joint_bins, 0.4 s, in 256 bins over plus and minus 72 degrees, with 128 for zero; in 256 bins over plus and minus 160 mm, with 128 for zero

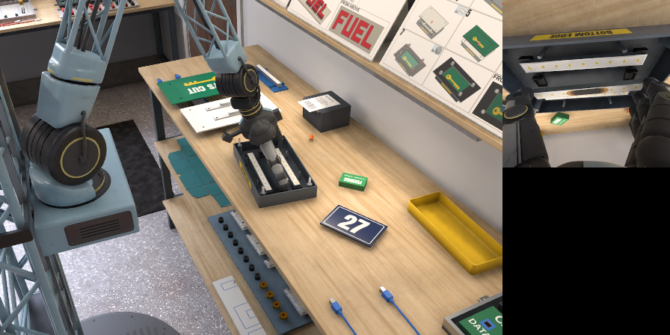R joints -26 23 -15 136 -26 0 -39, 591 83 52, 37 -2 -93, 20 98 6, 152, tips 0 -104 168, 30 103 171, 0 98 173, -30 97 173. Torso joints 487. Camera 98 -1019 869, 29 77 -57, 93 -37 -2

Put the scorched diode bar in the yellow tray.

131 125 131 128 127 130 127 255 128 128 128 128 128 128 128 128 128 128 128 128 128
